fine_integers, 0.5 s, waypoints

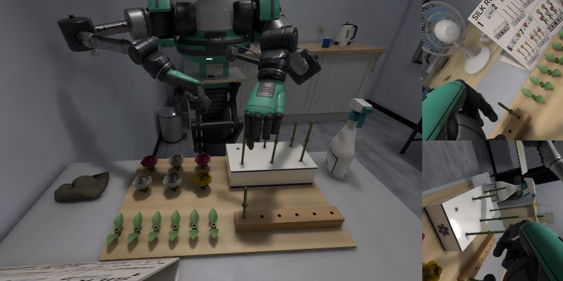R 448 -104 1022, 53 11 -84, -20 98 1, 15, tips 17 26 106, 18 67 107, 7 44 74, -10 40 66, -22 39 60. L 584 31 1020, -2 1 -100, -88 47 2, 10, tips 15 -29 124, 15 -65 126, 6 -44 74, -10 -41 66, -21 -39 59. Base. Camera 961 -97 1272, -84 6 -54, 9 100 -3
44847,-10366,102243,-2537,25609,849,1467,1726,2601,10616,1765,6739,10746,652,4397,7366,-965,4048,6567,-2153,3871,6001,58350,3089,101967,16043,-26834,-262,1025,1538,-2882,12393,1530,-6460,12589,615,-4354,7417,-974,-4053,6602,-2112,-3877,5939,0,0,0

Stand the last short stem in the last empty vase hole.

44839,-10358,102241,-2539,25610,866,1514,1726,2545,10641,1782,6754,10718,653,4398,7376,-968,4046,6490,-2136,3867,6006,65623,263,96388,16268,-26838,-436,991,1545,-2898,12394,1518,-6436,12583,612,-4344,7400,-978,-4070,6604,-2085,-3867,5906,4,2,-1
